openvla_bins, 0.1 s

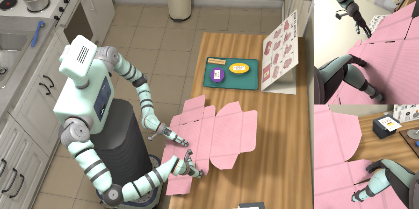R 185 295 1591, 21 -22 95, 64 77 4, 72, tips 13 -3 105, 18 81 105, 3 82 105. L 129 207 1782, 69 52 50, -53 -10 84, 81, tips 13 11 103, 18 -89 104, 5 -88 105. Base. Camera 2454, -13 -57 -81

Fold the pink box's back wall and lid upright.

134 129 135 138 134 119 229 128 128 128 128 128 128 128 128 128 128 128 128 128 128 128 255 128 127 128 128 128 128 128 128 128 128 128 128
